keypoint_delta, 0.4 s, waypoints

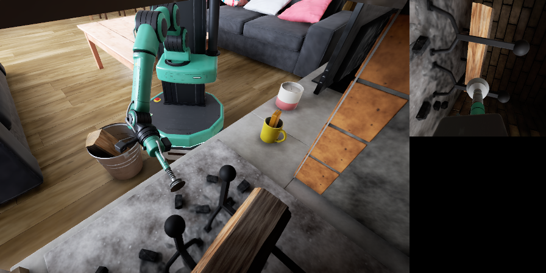R -64 449 259, 55 13 -83, 28 -96 4, 40. Camera 1024, 1 71 71, 100 -2 0

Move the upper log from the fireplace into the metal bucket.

done
